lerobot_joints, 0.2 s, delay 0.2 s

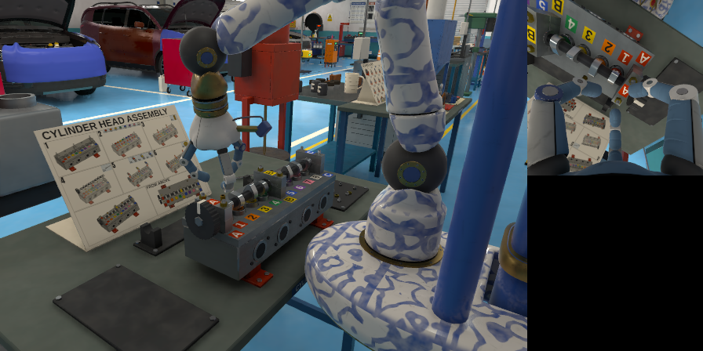R joints -11 9 31 113 -19 66 -37, 371 180 219, 7 -23 -97, 5 97 -23, 42, tips 0 -29 133, 25 14 132, -25 15 132. Torso joints 510. Base. Camera -87 712 507, 52 -77 -37, -82 -57 2
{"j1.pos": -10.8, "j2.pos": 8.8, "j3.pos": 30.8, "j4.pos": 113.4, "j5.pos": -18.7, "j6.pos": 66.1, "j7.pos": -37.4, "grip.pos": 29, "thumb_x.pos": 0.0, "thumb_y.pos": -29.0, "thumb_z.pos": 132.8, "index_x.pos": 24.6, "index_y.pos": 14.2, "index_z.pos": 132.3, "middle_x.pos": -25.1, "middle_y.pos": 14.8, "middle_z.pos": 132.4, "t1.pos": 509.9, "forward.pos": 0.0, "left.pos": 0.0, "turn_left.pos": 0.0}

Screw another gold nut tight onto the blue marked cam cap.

{"j1.pos": -0.2, "j2.pos": -3.0, "j3.pos": 23.0, "j4.pos": 125.2, "j5.pos": -12.6, "j6.pos": 60.0, "j7.pos": -56.1, "grip.pos": 18, "thumb_x.pos": 0.0, "thumb_y.pos": -21.0, "thumb_z.pos": 132.9, "index_x.pos": 17.4, "index_y.pos": 10.4, "index_z.pos": 132.5, "middle_x.pos": -17.7, "middle_y.pos": 9.8, "middle_z.pos": 132.6, "t1.pos": 509.8, "forward.pos": 0.0, "left.pos": 0.1, "turn_left.pos": 0.0}
